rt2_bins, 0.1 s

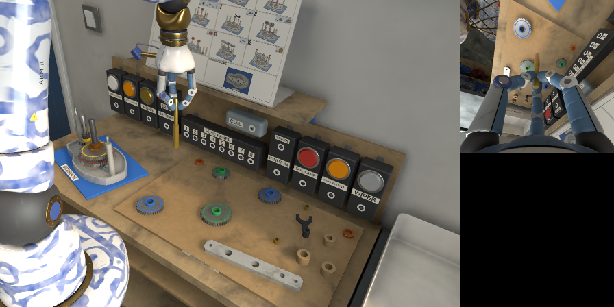R 487 58 301, 1 0 -100, 99 -12 1, 4, tips 0 -11 146, 7 4 146, -9 5 146. Base. Camera -122 -467 685, 72 43 -55, 54 -84 7

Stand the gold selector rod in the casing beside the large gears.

0 128 147 129 128 128 128 246 128 128 128 128 128 128 128 128 128 128 128 128
